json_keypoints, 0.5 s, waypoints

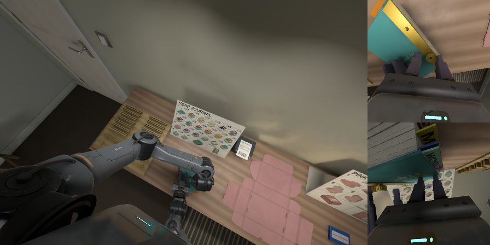R 226 37 79, 79 25 -57, -30 95 0, 23. L 234 -63 92, 0 0 -100, -37 -93 0, 38. Base. Head 29 68. Camera 210 27 983, 33 18 -93, 48 -88 0
{"right": {"points": [131.9, 7.2, 146.8, 232.8, 16.1, 78.9, 219.7, 57.6, 78.8]}, "left": {"points": [233.7, -62.6, 211.9, 223.5, -89.7, 92.0, 244.6, -36.2, 91.9]}, "base": [0.0, 0.0, 0.000], "head": [0.499, 1.190]}

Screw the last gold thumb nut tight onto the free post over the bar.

{"right": {"points": [132.1, 5.8, 146.8, 231.7, 14.6, 77.1, 218.6, 56.1, 77.2]}, "left": {"points": [282.5, 28.4, 235.6, 289.0, 0.1, 115.7, 275.5, 56.0, 115.5]}}
